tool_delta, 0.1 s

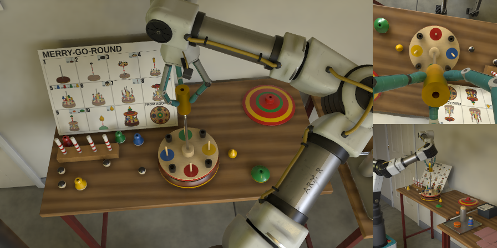R -36 662 555, -1 100 0, -95 -1 31, 30, tips 0 -21 198, 19 11 199, -20 9 199. Base. Camera 979, -4 81 58, 100 4 0

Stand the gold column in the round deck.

R505497504500500500485t500512497i479490492m523492492 B500500500
